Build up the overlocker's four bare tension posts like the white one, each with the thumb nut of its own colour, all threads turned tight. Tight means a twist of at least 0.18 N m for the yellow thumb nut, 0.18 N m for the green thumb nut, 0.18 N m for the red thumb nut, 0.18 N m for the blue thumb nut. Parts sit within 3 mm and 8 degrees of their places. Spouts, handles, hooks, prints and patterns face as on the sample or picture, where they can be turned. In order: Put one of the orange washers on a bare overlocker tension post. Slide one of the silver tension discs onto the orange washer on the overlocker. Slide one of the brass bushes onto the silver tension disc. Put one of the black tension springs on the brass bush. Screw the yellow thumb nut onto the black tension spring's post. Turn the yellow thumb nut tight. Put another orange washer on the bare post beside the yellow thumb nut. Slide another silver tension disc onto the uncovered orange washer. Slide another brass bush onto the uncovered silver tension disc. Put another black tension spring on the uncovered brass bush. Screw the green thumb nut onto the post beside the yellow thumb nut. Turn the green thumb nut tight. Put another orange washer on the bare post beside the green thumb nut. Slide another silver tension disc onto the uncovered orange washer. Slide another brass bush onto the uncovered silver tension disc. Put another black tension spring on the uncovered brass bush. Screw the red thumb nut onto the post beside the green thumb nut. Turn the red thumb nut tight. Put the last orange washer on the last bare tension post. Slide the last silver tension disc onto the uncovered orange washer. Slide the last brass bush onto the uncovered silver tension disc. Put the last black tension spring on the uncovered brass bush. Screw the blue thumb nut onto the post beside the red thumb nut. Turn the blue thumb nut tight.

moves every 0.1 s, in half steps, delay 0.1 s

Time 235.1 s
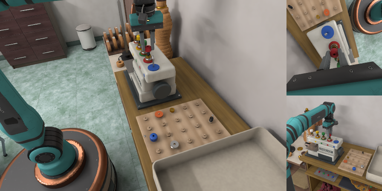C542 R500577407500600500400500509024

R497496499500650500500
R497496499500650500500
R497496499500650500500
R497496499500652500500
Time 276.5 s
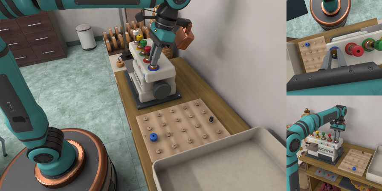C542 R503583392467594491473500596018

hold
hold
hold
hold
R496484499
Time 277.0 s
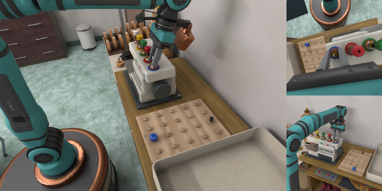C542 R503583392467594491473500596027

R497468499
R499448498
R506438494502496499500
R529450479506484498500
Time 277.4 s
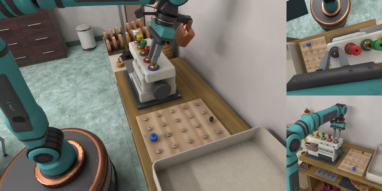C542 R503577392467594491473500596027

R552474462513468495496
R573504448520446491500
R585526442526428489500
R588542438527416486500
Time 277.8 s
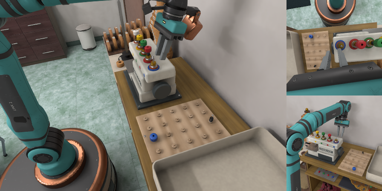C542 R514576385473596493450492586023

R589552440526412484500
R587560441524408483500
R583566442521408482500
R582570445519406481500
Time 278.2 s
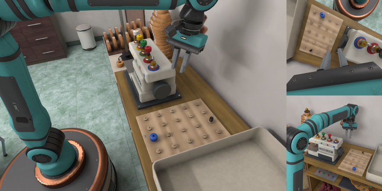C542 R528585375484599496414488550023

R578574446517406481500
R577578449512406481500
R575582448510412481500
R575592449505434485500
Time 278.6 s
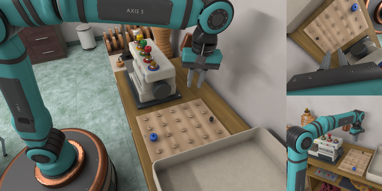C542 R541598367495600499400495500023

R573600448503458490500
R568606452
R557602458
R539584471
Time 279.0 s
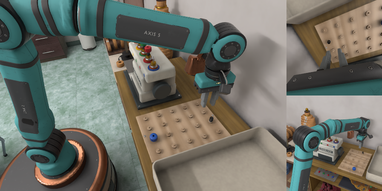C542 R553615359499600500402499482023

R522562484
R508534493
hold
hold
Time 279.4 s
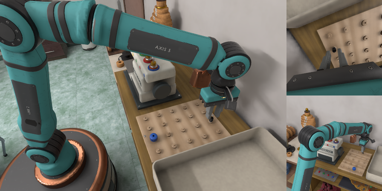C542 R556623357499600500402499481023

hold
hold
R498502501
R496506501
R496514501
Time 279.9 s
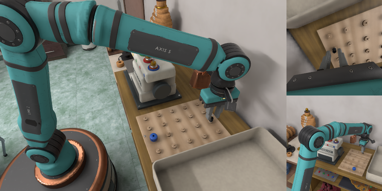C542 R556624357499600500402499482023

R496520501
R496520501
R498516501
hold
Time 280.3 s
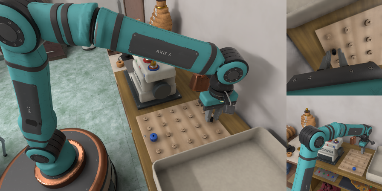C542 R556627357499600500402499482023

R498502501
hold
R498498501499500498477
hold
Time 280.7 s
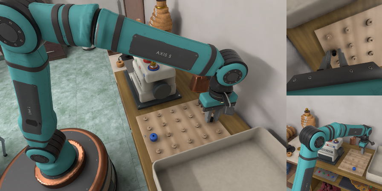C542 R556628357500600500402500482019

hold
hold
R496490501
R496478501
R492456503
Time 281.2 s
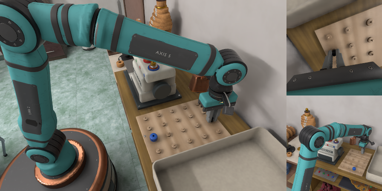C542 R556627357500600500402500482012

R488428509
R476406517
R461390527
R447386536
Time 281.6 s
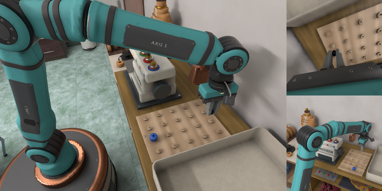C542 R553615359500600500402500482012

R435386545
R428392549
R421398552
R416404556
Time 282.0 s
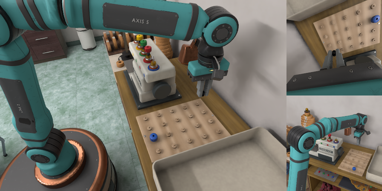C542 R542597366500600499402500481012

R411410560
R408416563
R405422566
R401428568
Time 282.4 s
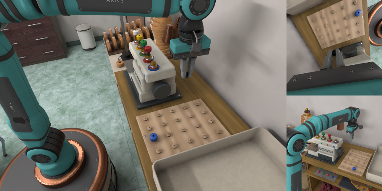C542 R528584376500600499402500482012

R399434568
R399442568
R403454567
R417470558
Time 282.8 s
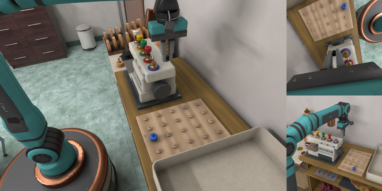C542 R512574387501600499402500482012

R438488541
R462500524
hold
hold
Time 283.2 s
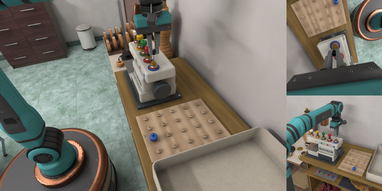C542 R505573392500600499402500482012

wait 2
R497502499
R497506499
R497510499
R497514499
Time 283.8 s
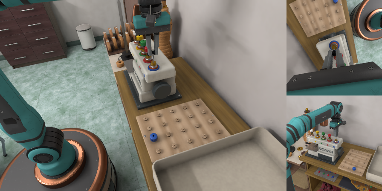C542 R504574392500600499402500482012

R497522499
R497530499
R498530501
R498526501
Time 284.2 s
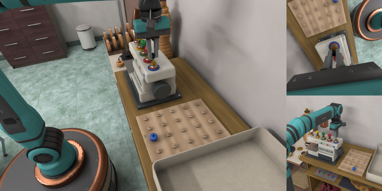C542 R504578392500600499402500482012

R498516501
R497508499500500500510
R497502499500500500509
hold
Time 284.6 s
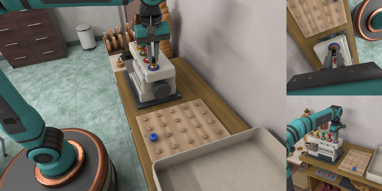C542 R504581392500600499402500482022

hold
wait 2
R498484501
R497470499
R496458489
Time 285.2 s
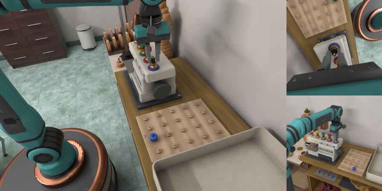C542 R504580392500600499402500482021

R494456472502496499500
R493478441502488499500
R491506412500476500515
R490538391500466500500
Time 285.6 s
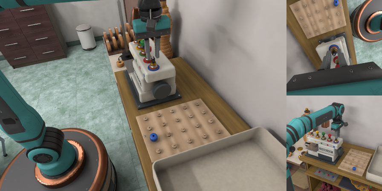C542 R504576385500600500403500476028

R489562381500460500500
R489578381500456500500
R488590385498454501500
R488598391498452501500
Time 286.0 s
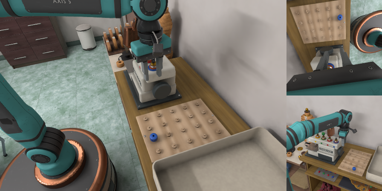C542 R502587366500600501411500454036

R490604395497452499500
R490610402497452499500
R490614408497454499500
R490616419498458501500
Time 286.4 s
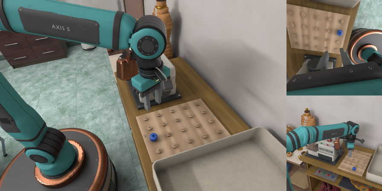C542 R501604350500600500426500432036

R492612431498464501500
R494594453500474500500
R496568472
R495538487
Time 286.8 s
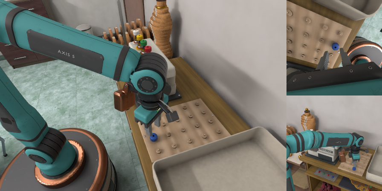C542 R501621341500600501439500421036

R496518495
hold
R498500501
hold
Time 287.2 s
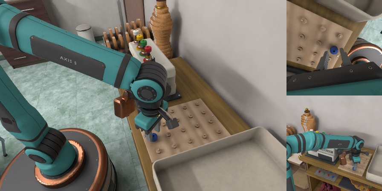C542 R500623340500600500439500421036

hold
R498500501
R499506503
R499516503
R499522503
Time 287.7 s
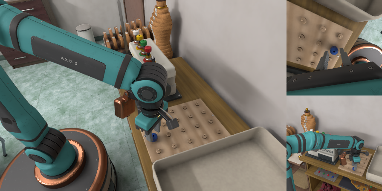C542 R501624340500600500439500421036

R498522501
R498516501
hold
hold
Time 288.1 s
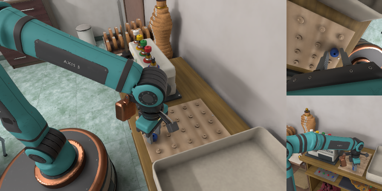C542 R501628340500600500439500421036

R496500501
R496498501500498500464
hold
R498498501
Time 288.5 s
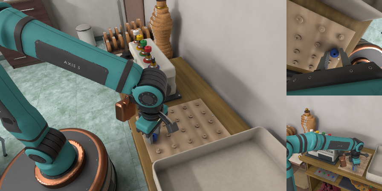C542 R500628340500600500440500420025

hold
R498490501
R498478501
R499452509499498498500
R500424523499492498500
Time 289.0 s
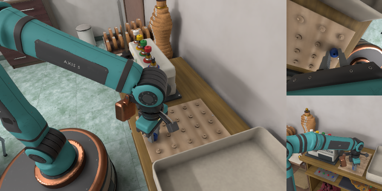C542 R501626340500600500440500420024

R500400542500482500500
R502386563500472500500
R504384577500464500500
R504384588500460500500
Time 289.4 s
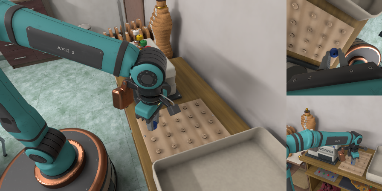C542 R501611347500600500448500414024

R504386592500458500500
R505390596500458500500
R504392600500458500500
R505394602502458499500
